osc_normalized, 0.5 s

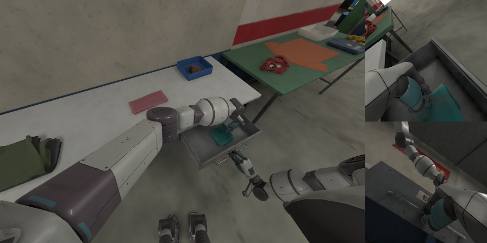R 417 -370 680, 85 34 -41, 38 15 91, 0, tips 22 50 152, 31 64 154, 6 63 153. L 592 -398 723, -11 26 -96, -37 89 28, 1, tips 22 -41 153, 30 -62 155, 7 -62 153. Base. Head -6 54. Camera 157 -7 1486, 58 -6 -81, -10 -100 0

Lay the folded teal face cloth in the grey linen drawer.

[0.000, 0.000, 0.000, 0.000, 0.000, 0.000, 1.00, 0.000, 0.000, 0.000, 0.000, 0.000, 0.000, 0.000, 0.000, 0.000, 0.051, -0.120, -0.038, -0.093, -0.040, 0.000, 1.00, 0.000, 0.000, 0.000, 0.000, 0.000, 0.000, 0.000, 0.006, -0.005, 0.000, 0.000, 0.000, 0.000, 0.000]
